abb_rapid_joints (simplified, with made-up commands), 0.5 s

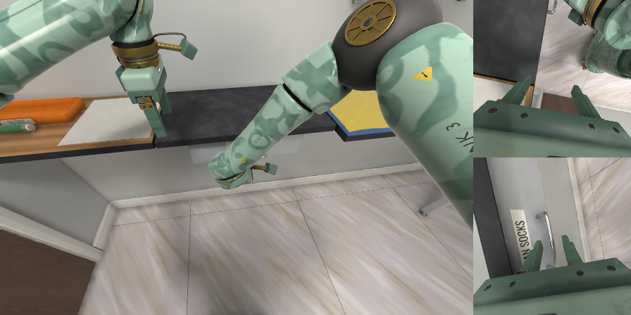R joints 130 -5 -143 104 -140 82 13, 600 -104 758, 66 -36 -66, -71 -2 -70, 38. L joints 114 23 -75 85 147 -138 26, 578 109 954, 0 0 -100, -100 -1 0, 80. Torso joints 158. Base. Head -8 48. Camera 233 -11 1186, 66 -9 -74, -14 -99 0
T_ROB_R: MoveAbsJ [130.1,-5.0,-142.9,103.5,-140.5,81.8,12.8], v10, fine, tool0;
T_ROB_R: g_MoveTo 38.4;
T_ROB_L: MoveAbsJ [114.1,23.1,-74.9,84.6,146.6,-138.3,26.1], v10, fine, tool0;
T_ROB_L: g_MoveTo 80.0;
Set_torso [157.5];
Set_base [0.0,0.0,0.0];
Set_head [-8.1,48.0];

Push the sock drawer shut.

T_ROB_R: MoveAbsJ [138.1,-7.2,-136.1,112.4,-135.3,87.9,13.0], v150, fine, tool0;
T_ROB_R: g_MoveTo 42.4;
T_ROB_L: MoveAbsJ [114.1,23.0,-74.9,84.6,146.5,-138.3,26.1], v10, fine, tool0;
Set_base [-0.1,0.0,0.0];
